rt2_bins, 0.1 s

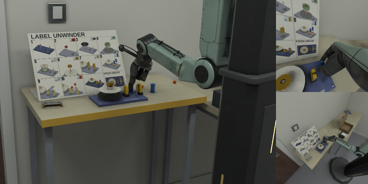R 556 -43 902, 24 18 -95, 64 -77 1, 4, tips 19 40 148, 22 72 150, 8 54 76, -13 51 67. Base. Camera -688 893 1372, 75 -59 -31, -61 -79 4

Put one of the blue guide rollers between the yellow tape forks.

0 128 127 128 128 128 128 255 128 128 128 128 128 128 128 128 128 128 128 128 128 128 128
